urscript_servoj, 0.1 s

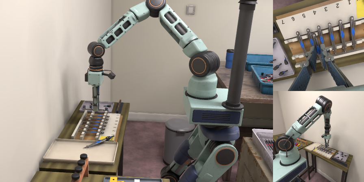R joints 38 45 47 103 -42 51 29, 526 -30 900, 1 1 -100, 1 100 1, 13. Torso joints 368. Base. Camera 300 1355 1471, 2 -94 -33, -100 -3 4
servoj([0.6714, 0.7927, 0.8263, 1.7946, -0.7298, 0.8816, 0.5042])
rq_move(231)
set_torso([0.368])
set_base([0.000, 0.000, 0.0000])

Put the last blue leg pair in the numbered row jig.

servoj([0.7872, 0.7886, 0.8231, 1.8251, -0.7549, 0.8616, 0.4268])
rq_move(239)
